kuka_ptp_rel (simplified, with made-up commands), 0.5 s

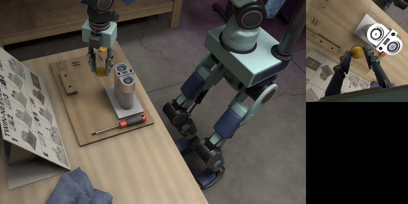R joints 32 37 29 86 -18 62 -41, 568 -117 978, 0 1 -100, -66 75 0, 39. Torso joints 344. Camera 959 657 1851, -41 -49 -77, -83 55 9

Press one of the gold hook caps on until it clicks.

PTP_REL {A1 3.92, A2 -9.12, A3 10.56, A4 13.18, A5 -0.40, A6 -1.76, A7 -24.82}
GRIP(37.5)
